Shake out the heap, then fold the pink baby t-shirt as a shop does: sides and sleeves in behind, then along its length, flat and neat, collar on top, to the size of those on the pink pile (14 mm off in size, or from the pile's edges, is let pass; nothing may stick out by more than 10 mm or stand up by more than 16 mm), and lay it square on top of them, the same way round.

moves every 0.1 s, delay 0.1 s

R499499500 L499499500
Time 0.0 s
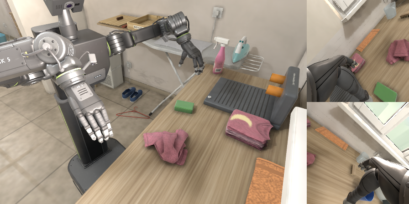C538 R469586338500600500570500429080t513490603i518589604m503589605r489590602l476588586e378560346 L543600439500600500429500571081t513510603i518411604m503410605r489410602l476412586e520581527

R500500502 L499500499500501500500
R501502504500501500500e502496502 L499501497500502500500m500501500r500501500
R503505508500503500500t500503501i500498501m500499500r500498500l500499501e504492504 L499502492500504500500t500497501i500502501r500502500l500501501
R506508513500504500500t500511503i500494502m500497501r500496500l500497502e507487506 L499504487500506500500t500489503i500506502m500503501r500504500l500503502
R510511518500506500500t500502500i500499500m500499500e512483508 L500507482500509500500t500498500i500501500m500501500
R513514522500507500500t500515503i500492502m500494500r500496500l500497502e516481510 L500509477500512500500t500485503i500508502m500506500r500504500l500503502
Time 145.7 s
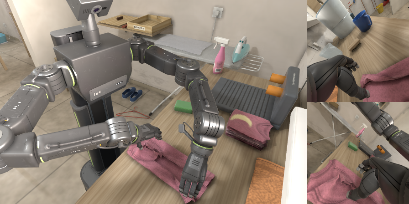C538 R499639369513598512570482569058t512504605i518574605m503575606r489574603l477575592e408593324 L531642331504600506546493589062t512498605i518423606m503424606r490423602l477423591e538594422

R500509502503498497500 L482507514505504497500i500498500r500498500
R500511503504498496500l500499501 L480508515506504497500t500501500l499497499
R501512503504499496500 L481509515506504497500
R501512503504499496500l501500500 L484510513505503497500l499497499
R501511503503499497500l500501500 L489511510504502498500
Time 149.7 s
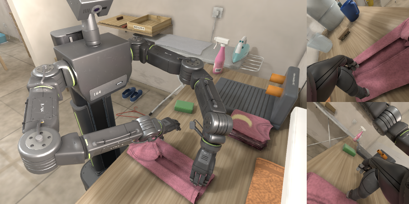C538 R519647388520596521566471570058t512504605i518574605m503575606r489574603l477576591e432599329 L544650345511598518550478584061t513496605i518422606m503423605r490425602l477425592e543596429

R501487502497500502500 L499487503497498502500
L499492502
hold
R499499501
hold
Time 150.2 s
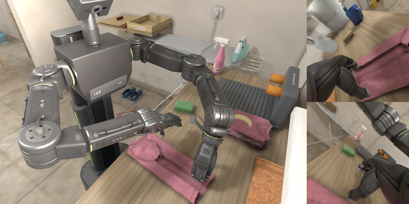C538 R520643389517597517566476571058t512504605i518574605m503575606r489574603l477576591e434594329 L544645345509599515548483586061t513497605i518424606m503424605r490423602l477425592e545594432

hold
R497500499t500502500i500499500m500499500r500499500l500499500 L499500501500501500500t500501500i500499500m500499500r500499500l499496499
R494500496499500501500t501507500i500497500m500498500r500497500l500496500 L499500500499502501500t500504500i500497500m500496500r500497500l499494498
R489501492497500503500t500504500i500496500m500496500l500497500 L498501499497503502500r500497500
R484502487496499504500i500498500m500498500r500495500l500497499e489493496 L498502498496504503500t500503500i500497500m500497500r500497500l500496498
R480503483494499505500t500508500i500495500m500496500r500495500l500498499 L498503497495506503500t500504500i500496500m500496500r500496500l500496498
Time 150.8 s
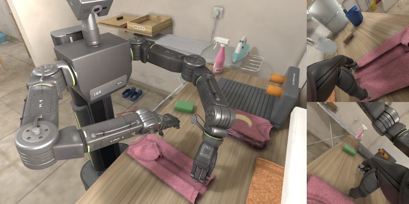C538 R518643387515598516567478571050t513509605i518571605m503572606r489571603l477570593e433594328 L543646345507599513550485585068t513501605i518421606m503420605r490420602l476420590e545595432

R478503480494499506500t500504500m500496500l500500499 L498503496494507504500
R476504479493498507500t500504500i500495500m500495500r500495500l499498499 L497504496493507504500t500505499i500495499m500495500r500495500l500494497e498507498
R476505478493498507500t500504500i500495500m500495500r500495500l500497500 L497505496493507504500t500503500l500496498
R477506479493498506500i500495500m500494500r500494499l500496500 L498506497493506504500t500505499i500495499m500495500r500495500l500495497
R479506482494499506500t500504500i500495500m500494500r500495499l500495500 L498506497494506504500t500502500i500499500m500498500r500498500l499498499
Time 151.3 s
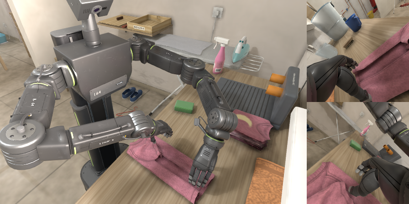C538 R509645378507600507567490574037t513515605i518565606m503566606r490564603l477567592e426591326 L543648343503600504559495581080t512507604i518414605m503415605r490414602l477416588e545598432

R483507486495499505500t500504500i500495500m500494500 L498506498496505503500t500503499i500497499m500496500r500496500l499496498
R488507490t500505499m500499499l500496500 L498507499497503502500r500498500
R493509495498500502500t500502500m500498500l500498500 L499508500498502501500m500498500
R497511498 L499509500
R499514500 L499512501
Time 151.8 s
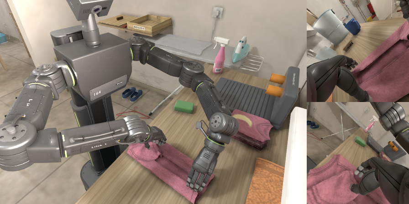C538 R503648372502600502566497575026t513520604i518559606m503560605r490560602l477561592e421590325 L542651341499600499563502578081t512510603i518411604m503410605r489410602l476412586e544602431

R500516501e505505501 L499514501
R499517501 L499515501
R499516501 L499515502
R499514501 L499513502
R500511501 L500509502
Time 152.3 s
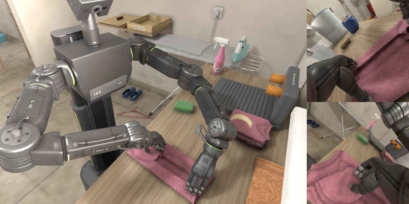C538 R503655372501600502566498575026t513520605i518559606m503559606r490560602l477561592e422593326 L542657341499600499563502577081t512511603i518410604m503410605r489410602l476412586e543605430

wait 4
L499500501
hold
hold
hold
Lt501500500
Rt500500499
hold
Lm500501500
hold
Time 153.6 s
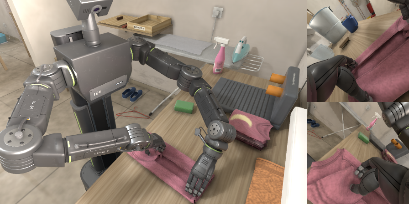C538 R503657372502600502566498575026t513520604i518559605m503559606r490560602l477561592e422594326 L542658341499600498563502577081t513511603i518410604m503410605r489410602l476412586e542606430

hold
Rt500500501 Lt500499500
Lt500498500m501501500
hold
R499499501t500499500i500501500m500501500l500501500 L499499502t500498500
R499496501 L499496502t500498500
R499491502t500497500i500502500m500502500r500502500l500502500 L498491502t500498500
R498485502t500498500 L497484503m500500501
R498480503t500497500i500503500m500503500r500503500l500503500 L497479504t500502500
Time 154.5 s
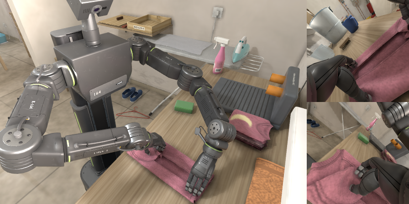C538 R503656372502600502566498575029t513518605i518560605m503560606r490561602l477562592e422594326 L542657341499600499563502577081t513508603i518410604m504411605r489410602l476412586e543606430

R498478503l500502500 L496477504m499499500
R498479503t500498500i500502500m500502500r500502500l500502500 L496478504t500503500
R498482502 L497482503
R499487502 L498486503
hold
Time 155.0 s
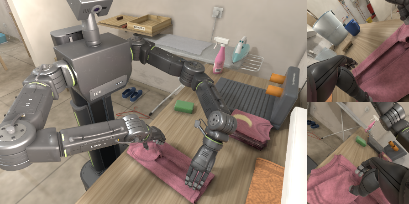C538 R502648373502600501566498575034t512516605i518563606m503563606r489564602l477565592e421590325 L541649342499600498563502577081t513511603i518410604m503410605r489410602l476412586e545602433

hold
hold
R499499501 L499499501
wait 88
R500497501e501496500 L499497501
R500492501e502491500 L499491501e499490498
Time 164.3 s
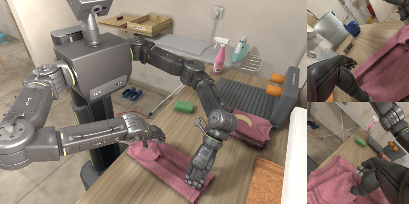C538 R502646373501600502566498575035t512516605i518563606m503563606r489564602l477565592e421589325 L541648342499600499563502577081t513511603i518410604m503410605r489410602l476412586e545601433

R499484501e502483500 L499483501e499483498
R499476501e501478500 L500475502e499477498
R499468501e501473500 L500468502e499472498
R499467501e501471500 L499467502e499470498
R499468501e501471500 L499467501e498470498
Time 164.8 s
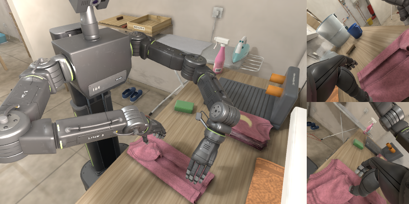C538 R502638373502600502566498575035t512516605i518563606m503563606r489564602l477565592e421582325 L541639342499600498563502577081t513511603i518410604m503410605r489410602l476412586e546594433

R499469501e501471500 L499469501e498471497
R500469501e502471500 L499469501e498471497
R500470501e502472500 L499470502e498471498
R500470501e502471500 L499469502e499470498
R499470502e501471500 L500470502e498471498
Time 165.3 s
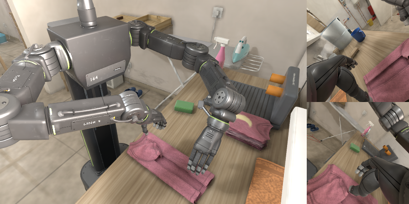C538 R502625373501600502566498575035t512516605i518563606m503563606r489564602l477565592e420570325 L541626342499600499563502577081t513511603i518410604m503410605r489410602l476412586e546582433

R499473502e502472500 L500473501e498472497
R499479501e502477500 L499480501e497477497
L499488501
hold
hold
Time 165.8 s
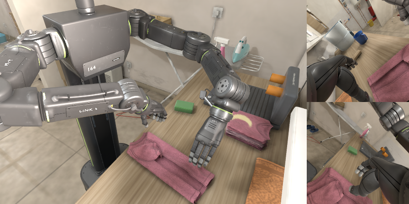C538 R502617373501600502566498575035t512516605i518563606m503563606r489564602l477565592e421559325 L541618343499600499563502577081t513511603i518410604m503410605r489410602l476412586e545571433

hold
hold
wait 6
L499499502t500497501i500503501m500504500r500502500l500502501
R500500499500501500500 L501499504500498500500t500499501i500501501m500501500r500501500l500501500
R501501496500503500500 L503500506500496500500t500497501i500503501m500503500r500503500l500502501
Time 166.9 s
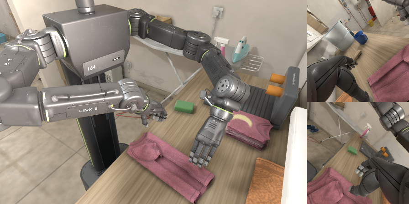C538 R502616373501600502566498575035t512516605i518563606m503563606r489564602l477565592e421559325 L541618342499600499563502577081t513510603i518411604m503411605r489411602l476412586e545571433

R502502490500506500500 L506501509500493501500
R503503485501510500500 L509503513500490501500i500505501m500503500r500502500
R505505479501513500500 L512504516500487502500t500496501i500505501m500505500r500504500l501501501
R506506475502516501500 L515505519500484502500i500506500m500505500r500505500l501503502
R507508471502518501500 L517506521500482502500m500505500r500505500l501506503
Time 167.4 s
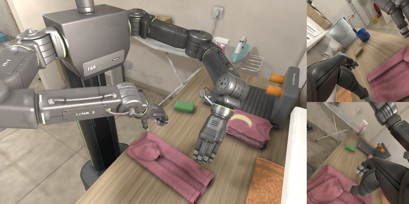C538 R503618368502600502573497568035t512516605i518563606m503563606r489564602l477565592e419559325 L543619346498600499555502584078t513507604i518417606m503415605r490415602l476414587e549571438

R508508468502520501500 L518507522500480502500t500496500i500504500m500505500r500505500l500508504
R509509467501522500500e497500500 L517508522500479503500t500492500i500505500m500505500r500505500l500504502
R510510467501522500500e501498499 L516508521500478503500t500491499i500505500m500505500r500507500l500504502e511495525
R512510468502522500500 L515509520500478503500t500492499i500504500m500505500l500504501
R513510469502521500500 L513509518500479503500t500492499i500504500m500505500r500505500
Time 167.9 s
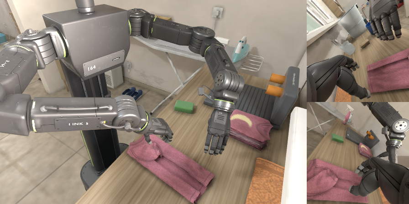C538 R507622355501600505589497545035t512516605i518563606m503563606r489564602l477565592e416560325 L551622354496600498529503596061t513497605i518425605m503423605r490423602l477422591e554571451

R513510472502520500500 L510509514500481503500t500496500i500505500m500505500r500505500l500506500
R513511476501519500500 L507509510500482502500t500496500m500505500r500505500l500505500
R515511480501518500500 L504510505500483502500t500497500i500505500m500505500r500505500l500505500
R516512483501516500500 L501511501500484502500i500501500m500501500r500505500l500503500
R518513485502516500500 L498513497500485502500t500492500i500504500m500501500r500503500
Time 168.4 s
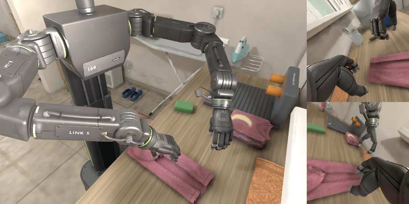C538 R513626344502600508598496518035t512516605i518563606m503563606r489564602l477565592e419561325 L555626359493600496501504600046t513489604i518431605m503431605r490431602l477431592e556569458

R519516485502516499500t500501500i500499500r500499500l500499500 L497515495500485502500t500497500i500504500m500504500r500503500l500502500
R521517486502517499500e522507505 L497517493499484502500t500497500i500503500m500502500
R522518487502517499500m500499500e523509506 L496518491498484502500i500502500m500502500r500502500l500502500
R523519488502517499500e524511507 L496519490498484502500l500502500
R523520489501517499500t500502500i500499500r500499500l500499500e525513507 L496519489498485502500t500494499i500504499m500502499r500502500l500502500e493512485
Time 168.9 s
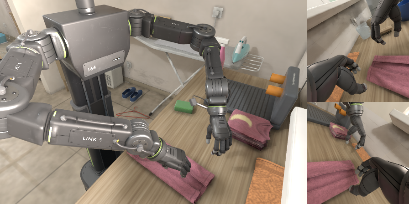C538 R521633337504599510600496494033t513516605i518562606m503563606r490563602l477564592e426563327 L555633357491599494479504598037t513484604i518435605m503434605r490436602l477434592e556571455

R522520489501516498500t500501500m500499500e524515509 L496519488499485502500t500501500i500501500m500501500e492513484
R522518490501515498500i500499500 L496519488499486502500t500496500i500503500m500502500r500502500l500502500e491513483
R520518491501514498500 L495517489499487502500t500501500i500501500l500501500e491515483
R518516493501513499500m500499500r500499500l500499500 L496516490499488501500t500499500m500501500l500501500e491515485
R516514494501511499500 L496514491499490501500t500494499i500503500m500502500e492513487
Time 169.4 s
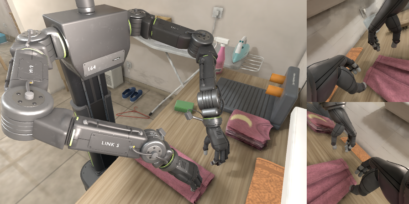C538 R531641332508599512596495472031t513517605i518561605m503561606r490562602l477564592e436569330 L553641351489599490459505591031t513481604i518439605m503436605r490438602l477436592e553576450

R513512496501509499500 L497512492499492501500t499500500i500500501m500500501e492512488
R510508497500507499500 L497509494499494500500t500495499i500503500m500502500e494508490
R506506498500505499500 L498506496499495500500t500503501i500499500
hold
hold
